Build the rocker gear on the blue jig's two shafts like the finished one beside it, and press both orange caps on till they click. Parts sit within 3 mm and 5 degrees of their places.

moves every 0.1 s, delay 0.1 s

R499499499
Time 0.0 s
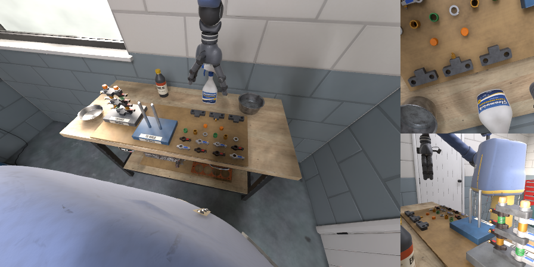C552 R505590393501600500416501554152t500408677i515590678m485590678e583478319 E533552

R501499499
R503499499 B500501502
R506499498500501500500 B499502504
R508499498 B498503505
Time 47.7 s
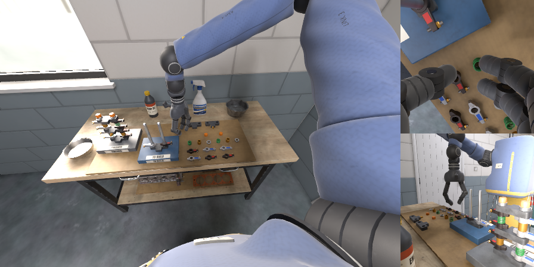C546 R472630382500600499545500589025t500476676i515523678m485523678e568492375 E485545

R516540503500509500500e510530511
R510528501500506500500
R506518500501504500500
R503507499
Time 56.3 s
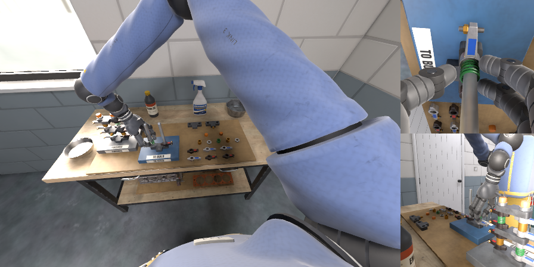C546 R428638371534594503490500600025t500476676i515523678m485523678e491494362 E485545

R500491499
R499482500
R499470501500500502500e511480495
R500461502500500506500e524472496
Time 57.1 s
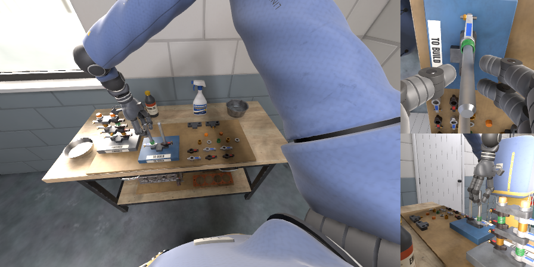C546 R429615372515599502490499600025t500475676i515523678m485523678e510478361 E485545

R505451501498502512500
R515457502499508506500
R528469504499514502500
R542484508499521500500
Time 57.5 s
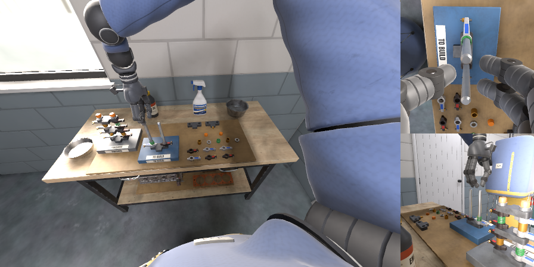C546 R433596373500600501498499600025t500475676i515523678m485523678e534470362 E485545

R552499510499526499500
R554510511500529499500e549512509
R551519510500530499500e545517510
R543530507500529499500e537524513
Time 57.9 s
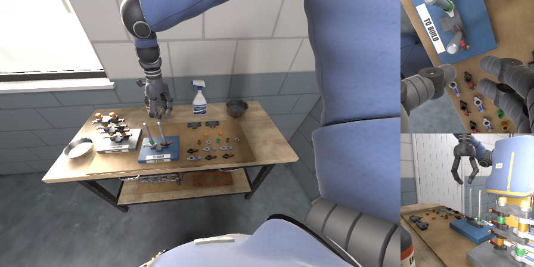C546 R455597378500600500537500593025t500475676i515523678m485523678e556472364 E485545

R537539506500528499500e531530515
R535543506500528499500e528532515
R534543507500528500500e528533514
R535544506500528500500e528533512
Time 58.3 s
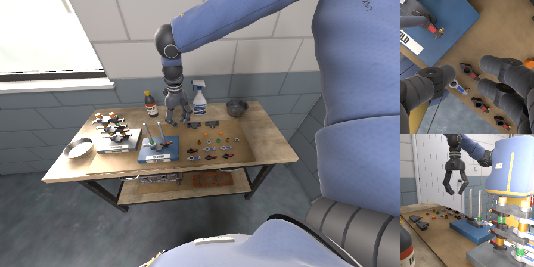C546 R472615381500600500573500569025t500475676i515523678m485523678e571483370 E485545

R534544505500527500500
R533543505500527499500
R529540505500525499500
R522535504501521500500
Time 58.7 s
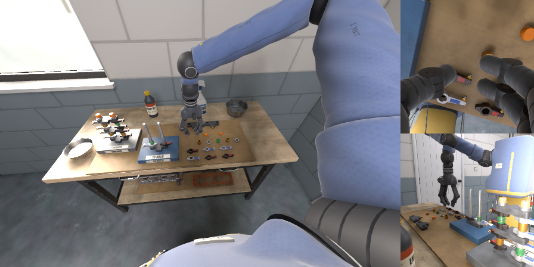C546 R487634384500600499594500533025t500475676i515523678m485523678e582498375 E485545

R516529502501517500500
R510520501501511500500e507515503
R505511500500507500500
R501504499
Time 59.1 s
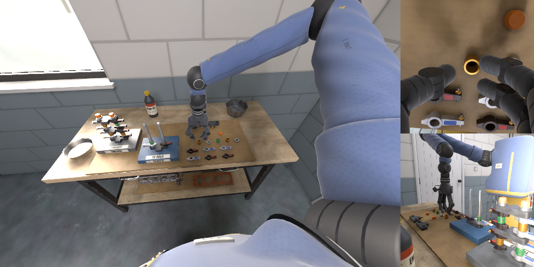C546 R493646386500600500599500512025t500475676i515523678m485523678e588508377 E485545

hold
hold
R500503499
R501507499
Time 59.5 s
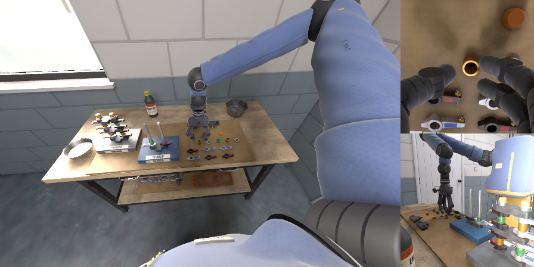C546 R493647386500600500600500510025t500475676i515523678m485523678e589509377 E485545

R501510499
R500510499
R499509499
R499507499
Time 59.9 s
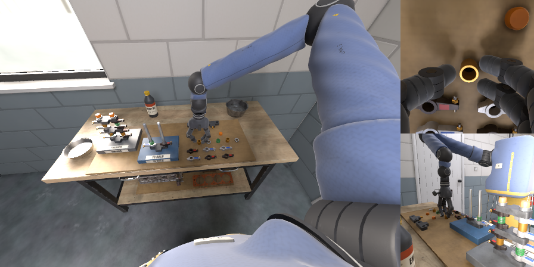C546 R494652386500600500599500510025t500475676i515523678m485523678e588512378 E485545

R499504499
hold
hold
Rt500504500i500496500m500496500
Rt500505500i500495500m500495500
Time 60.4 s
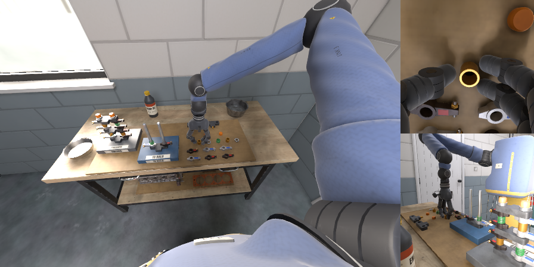C546 R494654386500600500599500510025t500475676i515523678m485523678e588513379 E485545

Ri500495500
Rt500505500i500495500m500495500
Rt500501500i500499500m500499500
Rt500507497i500495498m500495498
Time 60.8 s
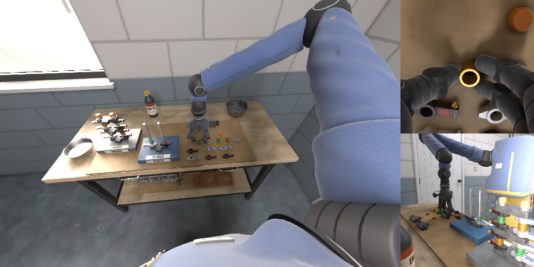C546 R494654386500600500599500510016t500480677i515518678m485519678e588513379 E485545

Rt500514494i500490496m500490496
Rt500518492i500487494m500486494
Rt500514494i500489496m500488495
Rt500512495
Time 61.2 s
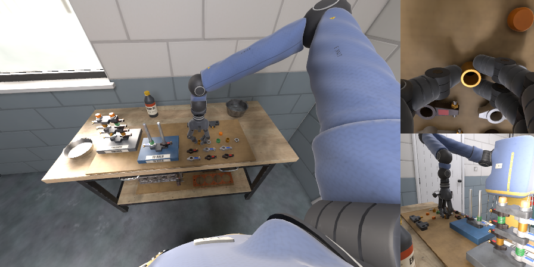C546 R494654386500600500599500510011t500483675i515516677m485518678e588513379 E485545

Ri500490497m500488496
hold
hold
R499490498
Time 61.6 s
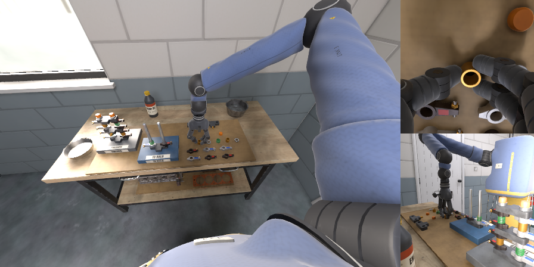C546 R494654386500600500599500510011t500483675i515515677m485517678e588513379 E485545

R498480498
R496468498501503500500e502481493
R492459497500508499500
R482453494500517499500
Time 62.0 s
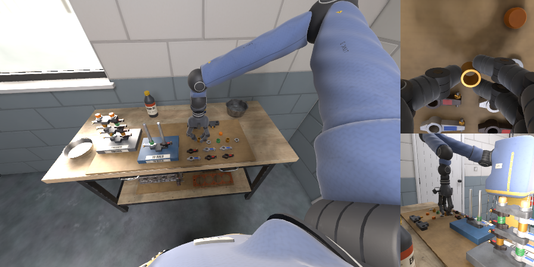C546 R493646386500600500600500508011t500483675i515515677m485517678e589508377 E485545

R471454492500527500500t500514495i500490496m500487495
R466454490499533500500t500516493i500488495m500485494e478479497
R464453490499534499500t500518492i500486494m500484493e475478497
R464452490500535499500t500519492m500483493e475481497
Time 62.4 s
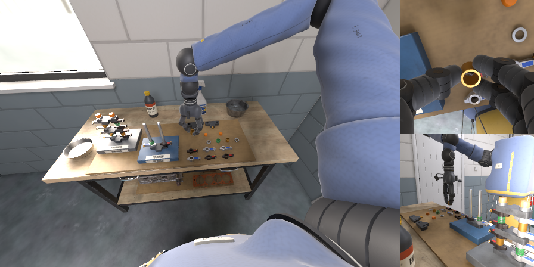C546 R483626383500600500596500472011t500483676i515515677m485517678e583498375 E485545

R463452490500536500500i500486494e476482497
R462454489499536500500e474481496
R461457488499535500500e470481495
R458465488500535500500e463474490
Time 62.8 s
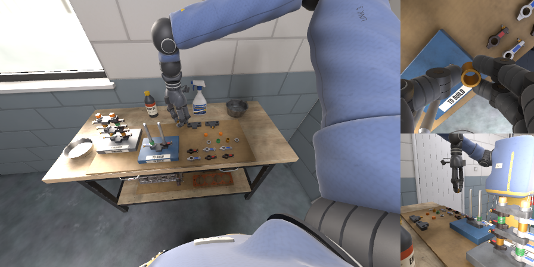C546 R467606379500600500568500427010t500484676i515515677m485517677e571489373 E485545

R456475488500533500500e460478492
R460486489500527500500e464493498
R466494491500522500500e470495498
R477497493500515500500e478492495
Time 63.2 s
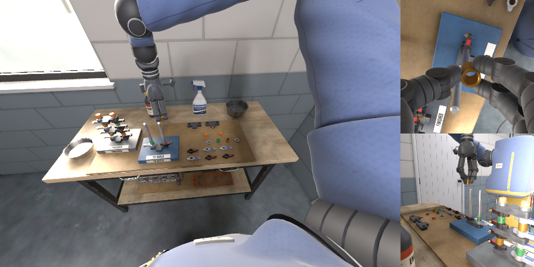C546 R449595375501600501526500404010t500484676i515515677m485517677e555480370 E485545

R485497494500509501500e486491495
R493499496500505501500t500515493i500488495m500485494e494497498
Rt500511495i500491497m500488496
hold
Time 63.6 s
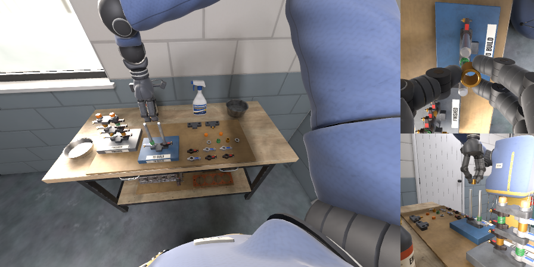C546 R442595373500600500510500400010t500484676i515515677m485517677e548476367 E485545

Rt500512495
hold
hold
hold
hold
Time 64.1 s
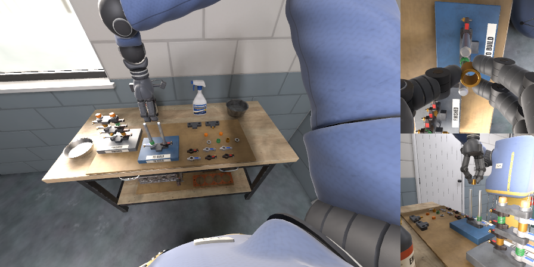C546 R442595373500600500510500400011t500483676i515515677m485517678e548476367 E485545

R499499499
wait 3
R504503501
R509507503
R509509503
